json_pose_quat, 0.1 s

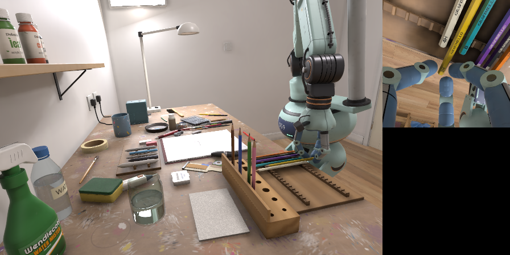R 223 397 28, 0 -2 -100, -12 -99 2, 14, tips 0 -21 146, 10 6 146, -10 6 146. Base. Camera 669 903 328, -16 -94 -30, -98 19 -7
{"arm": {"position": [0.223, 0.397, 0.028], "rotation": [0.012, 0.998, -0.058, -0.002], "gripper": 0.014, "thumb": [0.000, -0.021, 0.146], "index": [0.010, 0.006, 0.146], "middle": [-0.010, 0.006, 0.146]}, "base": [0.000, 0.000, 0.000]}

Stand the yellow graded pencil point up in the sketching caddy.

{"arm": {"position": [0.225, 0.397, 0.028], "rotation": [0.043, 0.999, -0.013, -0.004]}}
